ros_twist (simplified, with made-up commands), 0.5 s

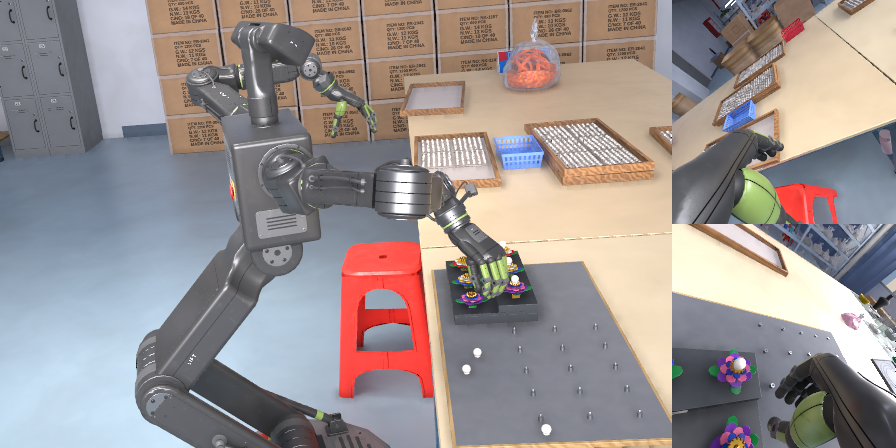R 394 -328 95, 0 1 -100, 60 -80 -1, 23, tips 15 28 124, 21 65 126, 4 66 125, -12 66 122, -27 68 109. L 314 456 254, 0 0 -100, -100 0 0, 96, tips 15 12 123, 21 -106 124, 4 -106 125, -13 -107 122, -28 -104 102. Base. Camera -154 -1725 815, 17 92 -35, 97 -21 -9

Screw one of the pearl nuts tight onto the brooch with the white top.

right_twist: {linear: {x: -0.040, y: -0.235, z: -0.020}, angular: {x: 0.00, y: 0.00, z: 0.10}}
right_gripper: {position: 0.023}
right_thumb: {thumb_x: 0.000, thumb_y: 0.000, thumb_z: 0.000}
right_index: {index_x: 0.000, index_y: 0.000, index_z: 0.000}
right_middle: {middle_x: 0.000, middle_y: 0.000, middle_z: 0.000}
right_ring: {ring_x: 0.000, ring_y: 0.000, ring_z: 0.000}
right_little: {little_x: 0.000, little_y: 0.000, little_z: 0.000}
left_twist: {linear: {x: -0.001, y: -0.001, z: 0.001}, angular: {x: 0.00, y: 0.00, z: 0.00}}
left_gripper: {position: 0.096}
left_thumb: {thumb_x: 0.000, thumb_y: 0.000, thumb_z: 0.000}
left_index: {index_x: 0.000, index_y: 0.000, index_z: 0.000}
left_middle: {middle_x: 0.000, middle_y: 0.000, middle_z: 0.000}
left_ring: {ring_x: 0.000, ring_y: 0.000, ring_z: 0.000}
left_little: {little_x: 0.000, little_y: 0.000, little_z: 0.000}
cmd_vel: {linear: {x: 0.000, y: 0.000}, angular: {z: 0.000}}
